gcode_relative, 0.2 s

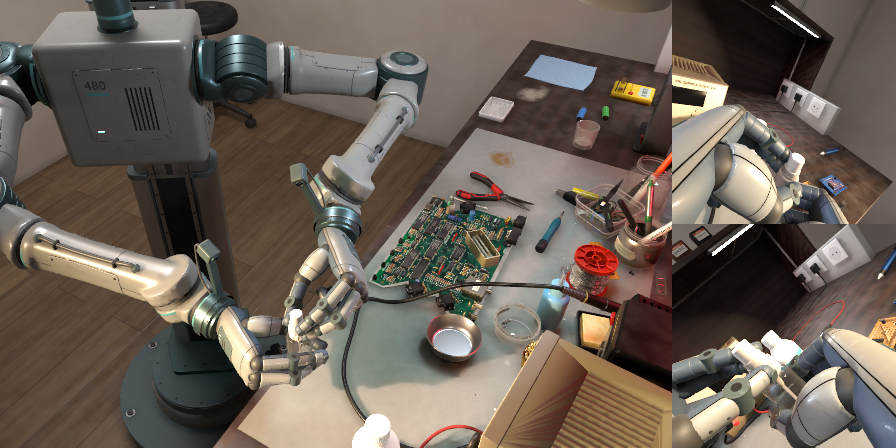R 609 317 103, 3 99 -14, 100 -3 -3, 2, tips 13 37 120, 22 56 121, 6 51 121, -8 29 63, -18 31 57. L 599 295 152, 62 -66 -43, -77 -62 -17, 15, tips 14 -34 121, 23 -63 123, 7 -64 123, -8 -29 66, -17 -31 57. Camera 1054 306 694, -76 6 -65, 7 100 0

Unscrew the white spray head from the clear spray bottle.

T1 G91 G1 X1.0 Y-0.4 Z-0.2 A-0.1 B0.2 C-2.2 S0.0
T2 G91 G1 X-0.3 Y-0.1 Z-0.4 A0.2 B0.0 C2.6 S0.0
